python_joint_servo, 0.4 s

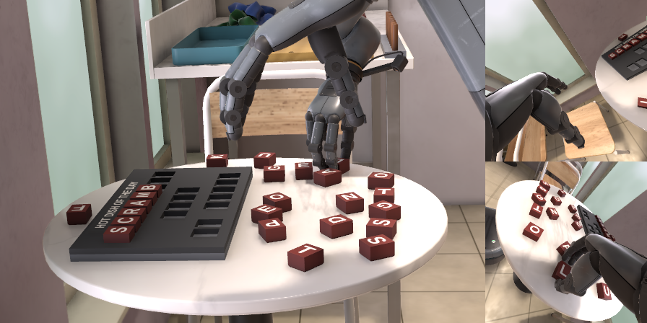R joints 25 111 -72 107 164 -33 -106, 328 -461 26, 1 0 -100, 58 82 0, 42, tips 17 17 123, 26 76 125, 6 76 125, -13 40 66. L joints 9 -2 -33 139 -19 -115 23, 427 99 236, 0 0 -100, -100 0 0, 96, tips 17 13 122, 29 -106 123, 6 -107 125, -18 -107 121. Torso joints 604. Base. Camera 468 872 419, 2 -96 -28, -100 0 -6
right.servo_j([0.430, 1.932, -1.253, 1.868, 2.869, -0.574, -1.841])
right.gripper.move(0.042)
right.move_thumb(0.017, 0.017, 0.123)
right.move_index(0.026, 0.076, 0.125)
right.move_middle(0.006, 0.076, 0.125)
right.move_ring(-0.013, 0.040, 0.066)
left.servo_j([0.163, -0.030, -0.575, 2.423, -0.337, -2.007, 0.406])
left.gripper.move(0.096)
left.move_thumb(0.017, 0.013, 0.122)
left.move_index(0.029, -0.106, 0.123)
left.move_middle(0.006, -0.107, 0.125)
left.move_ring(-0.018, -0.107, 0.121)
torso.move(0.604)
base.move(0.000, 0.000, 0.000)

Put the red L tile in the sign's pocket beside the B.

right.servo_j([0.430, 1.930, -1.254, 1.865, 2.869, -0.572, -1.843])
right.gripper.move(0.034)
right.move_thumb(0.017, 0.021, 0.124)
right.move_index(0.025, 0.071, 0.125)
right.move_middle(0.006, 0.071, 0.125)
